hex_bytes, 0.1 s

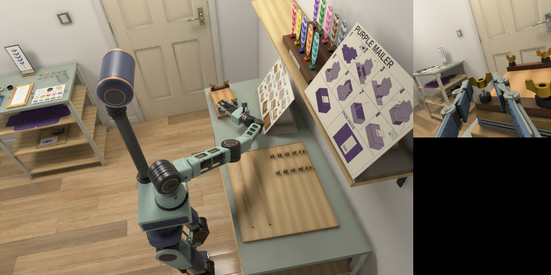R -65 1294 1450, -68 -2 73, 73 1 68, 37. Base. Camera 1399, -9 73 67, 99 12 0

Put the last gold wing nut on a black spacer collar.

7E78007FB802877810D2D800800800
